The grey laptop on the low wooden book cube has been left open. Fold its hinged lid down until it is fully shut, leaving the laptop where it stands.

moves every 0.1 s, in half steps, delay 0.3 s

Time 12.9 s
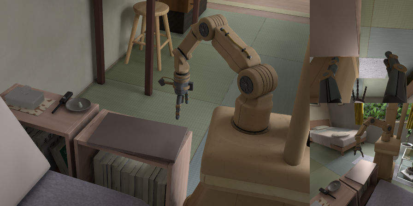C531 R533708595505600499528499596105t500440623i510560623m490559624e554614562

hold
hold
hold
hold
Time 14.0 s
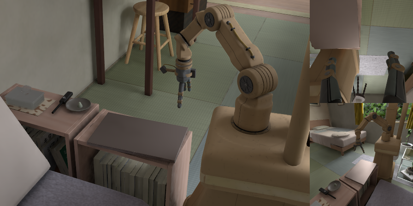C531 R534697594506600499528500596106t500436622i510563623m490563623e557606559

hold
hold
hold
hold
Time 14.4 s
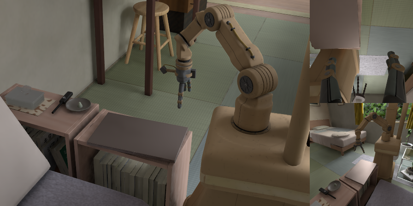C531 R534697594506600499528500596106t500436622i510563623m490563623e556606559

hold
hold
hold
hold
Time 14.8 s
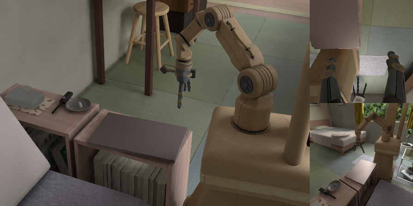C531 R534697594506600499528500596106t500436622i510563623m490563623e556606559

done
